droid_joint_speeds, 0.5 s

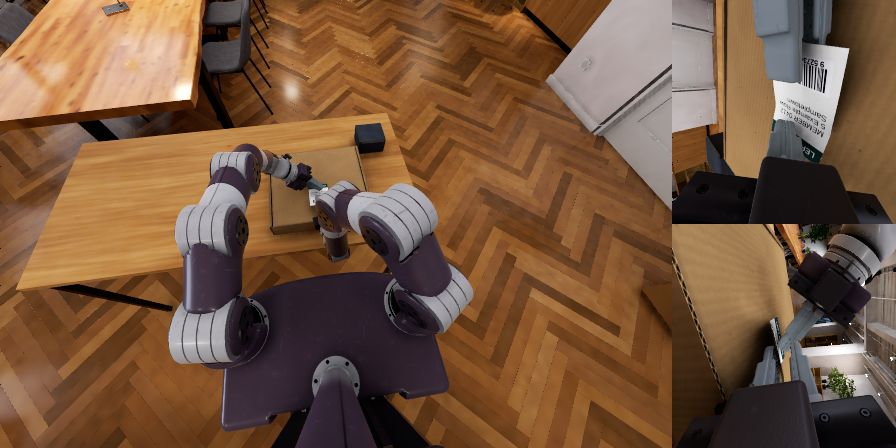R joints -34 47 72 67 23 -85 -86, 481 -16 95, 97 17 -18, 18 1 98, 17. L joints -6 67 25 49 -119 -54 -39, 559 -21 84, 0 -71 -71, 0 71 -71, 0. Torso joints 783. Base. Camera 4 -8 839, 45 -7 -89, -14 -99 0

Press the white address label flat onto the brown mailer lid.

[-0.12, -0.06, 0.09, 0.09, 0.11, -0.10, 0.06, 0.82, 0.00, 0.00, 0.00, 0.00, 0.00, 0.00, 0.00, 0.95, 0.000, 0.000, 0.000, 0.000]
